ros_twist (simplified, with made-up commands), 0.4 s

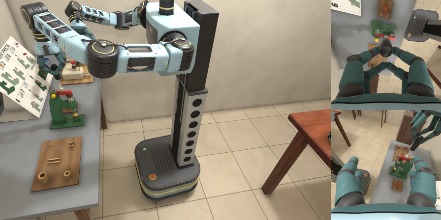R 421 -141 1103, -7 89 -46, 98 16 15, 112, tips 19 -66 131, 19 66 131, -19 66 131, -19 -66 131. L 532 49 1092, 0 0 -100, -100 -9 0, 19, tips 19 18 130, 19 -17 130, -19 -4 126, -19 6 126. Base. Camera 352 908 1574, -25 -71 -66, -95 30 4

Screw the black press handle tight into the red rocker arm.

right_twist: {linear: {x: 0.000, y: 0.000, z: 0.000}, angular: {x: 0.00, y: 0.00, z: 0.00}}
right_gripper: {position: 0.112}
right_thumb: {thumb_x: 0.000, thumb_y: 0.000, thumb_z: 0.000}
right_index: {index_x: 0.000, index_y: 0.000, index_z: 0.000}
right_middle: {middle_x: 0.000, middle_y: 0.000, middle_z: 0.000}
right_ring: {ring_x: 0.000, ring_y: 0.000, ring_z: 0.000}
left_twist: {linear: {x: -0.005, y: -0.001, z: 0.000}, angular: {x: 0.00, y: 0.00, z: 0.26}}
left_gripper: {position: 0.004}
left_thumb: {thumb_x: 0.000, thumb_y: 0.000, thumb_z: 0.000}
left_index: {index_x: 0.000, index_y: 0.000, index_z: 0.000}
left_middle: {middle_x: 0.000, middle_y: 0.000, middle_z: 0.000}
left_ring: {ring_x: 0.000, ring_y: 0.000, ring_z: 0.000}
cmd_vel: {linear: {x: 0.000, y: 0.000}, angular: {z: 0.000}}
